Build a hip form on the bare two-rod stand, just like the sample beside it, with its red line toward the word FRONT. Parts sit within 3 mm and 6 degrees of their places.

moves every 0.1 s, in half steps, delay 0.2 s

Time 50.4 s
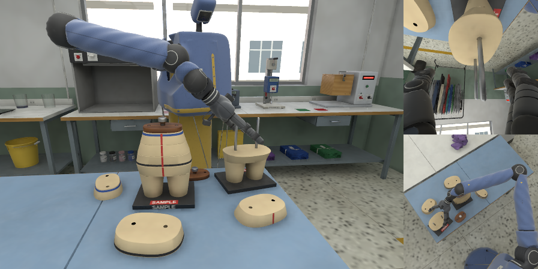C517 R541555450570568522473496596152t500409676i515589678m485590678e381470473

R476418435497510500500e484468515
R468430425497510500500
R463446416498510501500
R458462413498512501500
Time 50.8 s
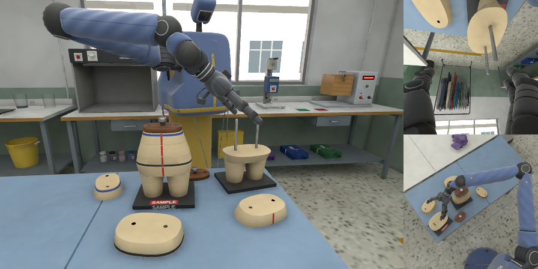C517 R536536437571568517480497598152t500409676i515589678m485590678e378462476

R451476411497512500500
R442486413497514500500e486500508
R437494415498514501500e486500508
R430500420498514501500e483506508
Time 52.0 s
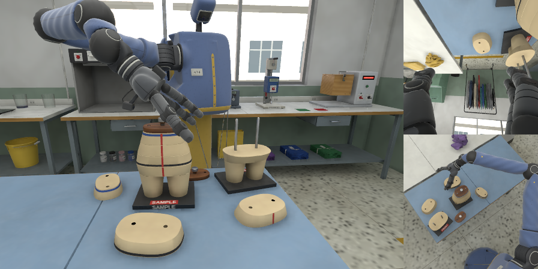C517 R490536388573568494508500600152t500409676i515589678m485590678e363464485

R424568479498512501500
R431576481498512501500
R443586487498512501500
R454594494498510501500e485540507
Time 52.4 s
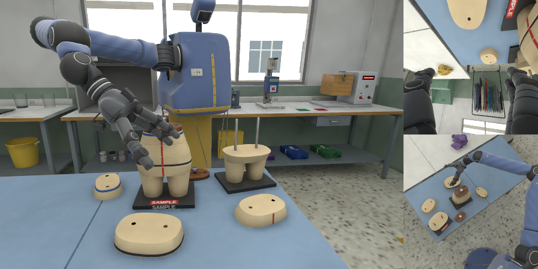C517 R475548382571569488516501599152t500409676i515589678m485590678e356469489

R463600496496510501500e488542504
R473600499497510500500e493544501
R483592501498508501500
R490584500498506501500
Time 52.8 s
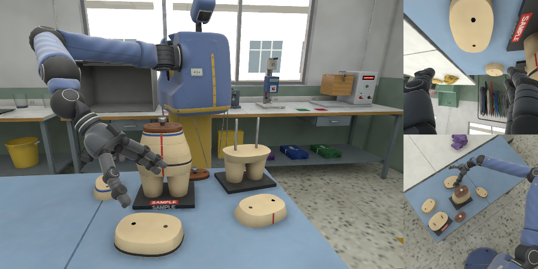C517 R463571379570569481524503597152t500409676i515589678m485590678e352478491

R496564501498506501500
R498548504
R501524504
hold
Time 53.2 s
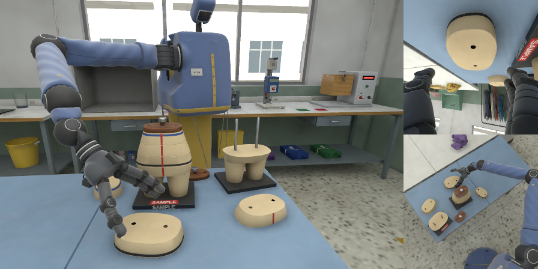C517 R460588378568570478527503596152t500409676i515589678m485590678e352485490

hold
hold
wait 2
R507514502t500509500i500491500m500492500
R512532498t500513500i500488500m500488500
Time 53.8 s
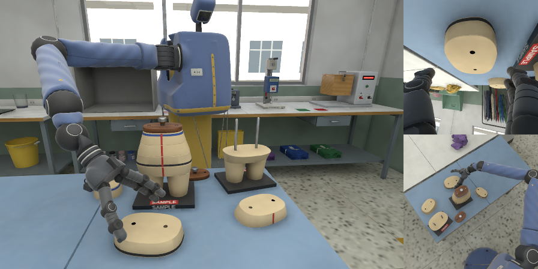C517 R460591379568570478528503596152t500409676i515589678m485590678e353487490

R513542497t500512500i500489500m500489500e525520483
R510540497499502498500t500509500i500489500m500490500e519518482
R508530501t500506500i500489500m500489500e514518489
R507518502t500505500i500489500m500489500e511516488
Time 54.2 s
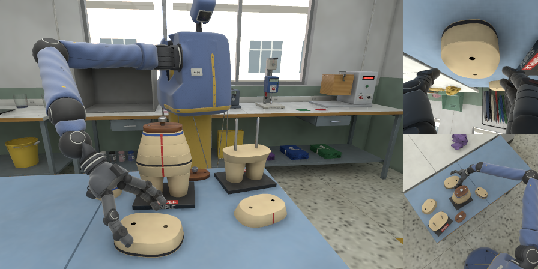C517 R462597378568570478528503596134t500421677i515577678m485578679e355489488

R504508502t500506500i500489500m500490500
R501502502t500501500i500497500m500503500
Rt500504502i500496501m500496501
Rt500514502i500490501m500488501
